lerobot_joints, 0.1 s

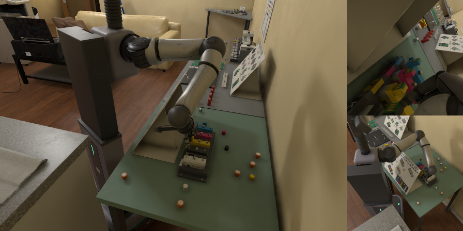R joints 110 54 -79 116 -91 99 -22, 60 -451 922, 10 -17 -98, 87 50 1, 5, tips 14 27 104, 13 52 105, 6 38 52, -9 36 46. Torso joints 827. Base. Camera -425 -857 1465, 58 60 -56, 73 -69 2
{"j1.pos": 109.8, "j2.pos": 53.6, "j3.pos": -78.5, "j4.pos": 116.0, "j5.pos": -91.0, "j6.pos": 99.0, "j7.pos": -21.8, "grip.pos": 7, "thumb_x.pos": 13.9, "thumb_y.pos": 27.1, "thumb_z.pos": 104.4, "index_x.pos": 13.1, "index_y.pos": 52.3, "index_z.pos": 105.0, "middle_x.pos": 5.7, "middle_y.pos": 38.0, "middle_z.pos": 52.4, "ring_x.pos": -9.1, "ring_y.pos": 36.3, "ring_z.pos": 46.3, "t1.pos": 826.9, "forward.pos": 0.0, "left.pos": 0.0, "turn_left.pos": 0.0}

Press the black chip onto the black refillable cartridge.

{"j1.pos": 109.6, "j2.pos": 54.1, "j3.pos": -77.5, "j4.pos": 115.0, "j5.pos": -91.2, "j6.pos": 98.2, "j7.pos": -22.8, "grip.pos": 0, "thumb_x.pos": 15.6, "thumb_y.pos": 42.2, "thumb_z.pos": 99.3, "index_x.pos": 15.8, "index_y.pos": 37.5, "index_z.pos": 99.9, "middle_x.pos": 5.7, "middle_y.pos": 38.0, "middle_z.pos": 52.3, "ring_x.pos": -9.2, "ring_y.pos": 36.3, "ring_z.pos": 46.3, "t1.pos": 826.9, "forward.pos": 0.0, "left.pos": -0.1, "turn_left.pos": 0.0}
